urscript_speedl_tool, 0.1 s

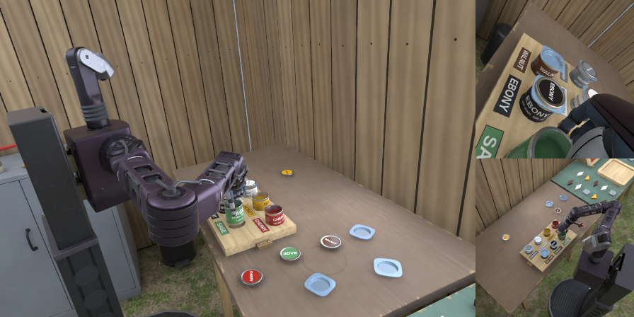R -72 470 821, -1 100 0, -1 0 100, 33, tips 12 8 105, 12 69 105, 5 38 53, -9 35 47, -18 35 43. Base. Camera 1374, -4 36 93, 99 12 0

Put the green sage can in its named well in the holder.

speedl(in_tool([0.000, 0.006, 0.023, 0.00, 0.00, 0.00]), a=5)
rq_move(199)
set_thumb([0.000, 0.000, 0.000])
set_index([0.000, 0.000, 0.000])
set_middle([0.000, 0.000, 0.000])
set_ring([0.000, 0.000, 0.000])
set_little([0.000, 0.000, 0.000])
set_base([0.000, 0.000, 0.00])
